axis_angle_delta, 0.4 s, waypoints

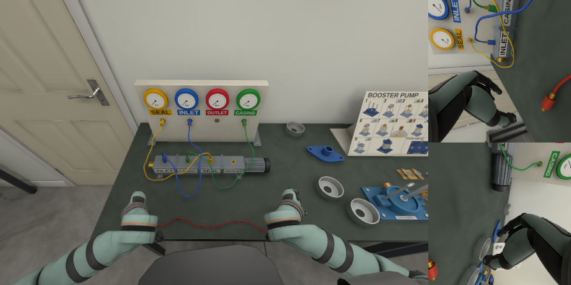R 267 -316 111, -6 -77 -63, 100 -5 -3, 28, tips 13 11 104, 13 67 105, 6 36 62. L 320 243 100, 10 64 -76, -99 11 -4, 29, tips 12 -10 104, 13 -67 105, 5 -37 62. Base. Head -6 47. Camera 87 -8 657, 65 -7 -75, -10 -99 0

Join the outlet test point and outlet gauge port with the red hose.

right position: -6.8 -5.0 -5.7; rotation: 0.13 -0.15 -0.98 10.5; gripper: 2.9; thumb: 0.0 0.0 0.0; index: 0.0 0.1 0.0; middle: 0.0 0.0 0.0
left position: -2.0 0.2 -4.7; rotation: 0.98 0.08 -0.19 9.5; gripper: 2.9; thumb: 0.0 0.0 0.0; index: 0.0 0.0 0.0; middle: 0.0 0.0 0.0
base: 0.0 0.0 0.0
